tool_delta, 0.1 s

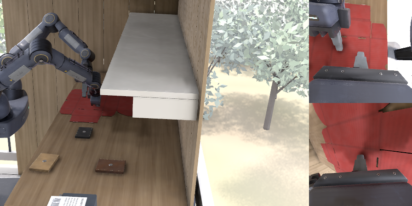R -264 821 1949, 1 81 59, 0 59 -81, 0. L -342 784 1981, -1 84 -54, -100 0 2, 0. Base. Camera 836, 2 38 93, 100 -5 0

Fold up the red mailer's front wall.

R499509510498499500500 L500499500500500500501 B500500500
